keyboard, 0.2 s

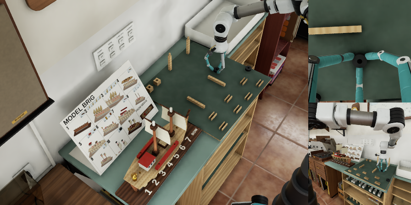R 256 1270 1284, -1 100 0, -30 0 95, 26, tips 0 -19 198, 16 10 198, -17 9 199. Base. Camera 2112, -4 76 64, 100 6 0

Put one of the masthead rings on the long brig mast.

> a1 r4 x15 thumb 0 -2 1 index 1 1 1 middle -1 1 1
